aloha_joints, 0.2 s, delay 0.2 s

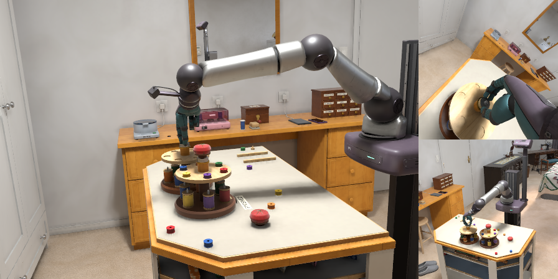R joints -18 59 -35 45 -10 80 91, 707 -73 166, 0 -5 -100, -2 -100 5, 21, tips 14 29 124, 23 64 124, 6 65 124, -10 42 58, -22 40 52. Torso joints 663. Base. Camera 852 1077 432, -19 -96 -23, -98 20 -5
[-0.307, 1.038, -0.617, 0.786, -0.173, 1.398, 1.588, 0.21, 0.014, 0.029, 0.124, 0.023, 0.064, 0.124, 0.006, 0.065, 0.124, -0.010, 0.042, 0.058, -0.022, 0.040, 0.052, 0.663, 0.000, 0.000, 0.000]

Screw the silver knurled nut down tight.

[-0.308, 1.041, -0.618, 0.783, -0.176, 1.402, 1.585, 0.40, 0.016, 0.018, 0.125, 0.024, 0.072, 0.125, 0.006, 0.072, 0.125, -0.010, 0.042, 0.062, -0.022, 0.039, 0.055, 0.663, 0.000, 0.000, 0.000]
